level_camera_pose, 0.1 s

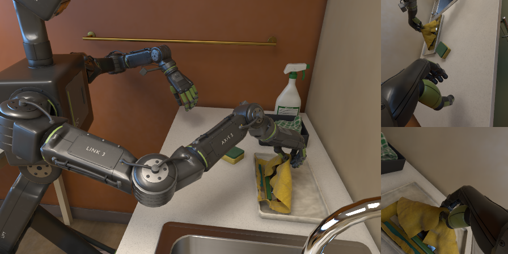R 291 472 704, 23 97 10, 96 -24 13, 0, tips 16 45 122, 22 58 125, 4 55 124, -12 52 122, -27 55 109. L -25 453 1068, 22 96 15, -57 1 82, 41, tips 15 -19 124, 21 -75 125, 4 -75 126, -12 -76 121, -28 -78 109. Base. Camera 1483, 0 46 89, 100 0 0
R573618426523597510596476513000t500500500i500500500m500500500r500500500l500500500 L494613517522596515443501582041t500500500i500500500m500500500r500500500l500500500 B500500500

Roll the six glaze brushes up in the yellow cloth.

R572618423523597509596476511000t502517491i499487495m500497498 Lr500501500 B500500510
